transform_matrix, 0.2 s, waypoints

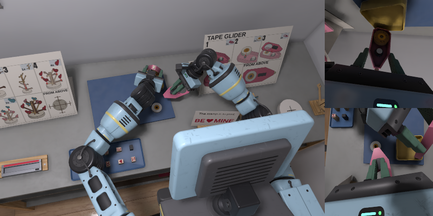R 634 -17 110, -14 52 -85, 97 25 -1, 11. L 739 52 119, 78 -41 -47, 47 88 1, 57. Base. Camera 161 274 1124, 36 -20 -91, -22 -97 13
right matrix: -0.207 0.968 -0.139 0.634 0.820 0.249 0.515 -0.017 0.534 -0.007 -0.846 0.110; gripper: 0.011
left matrix: -0.413 0.471 0.780 0.739 0.226 0.882 -0.413 0.052 -0.882 0.005 -0.471 0.119; gripper: 0.057
base: 0.000 0.000 0.000

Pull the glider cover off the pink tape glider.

right matrix: -0.207 0.968 -0.139 0.634 0.820 0.249 0.515 -0.017 0.533 -0.007 -0.846 0.110; gripper: 0.000
left matrix: -0.321 0.469 0.823 0.729 0.174 0.883 -0.436 0.058 -0.931 0.003 -0.365 0.113; gripper: 0.047
